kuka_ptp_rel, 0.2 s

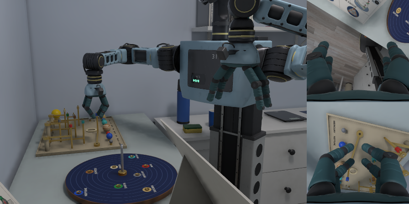R joints 81 98 -83 126 89 -90 45, 339 -403 144, -2 -3 -100, 95 -30 -1, 14, tips 19 -15 131, 19 15 131, -19 16 131, -19 -16 131. L joints 113 69 -85 120 -69 108 -35, 371 262 307, 0 0 -100, 0 -100 0, 112, tips 19 66 131, 19 -66 131, -19 -66 131, -19 66 131. Torso joints 723. Base. Camera 1007 615 448, -69 -70 -21, -71 70 0

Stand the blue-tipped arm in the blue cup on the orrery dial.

R: PTP_REL {A1 2.05, A2 4.12, A3 -2.24, A4 -0.76, A5 0.05, A6 -0.26, A7 3.29}
R: GRIP(14.1)
L: PTP_REL {A1 -0.05, A2 -0.05, A3 -0.04, A4 -0.07, A5 -0.06, A6 -0.04, A7 -0.04}
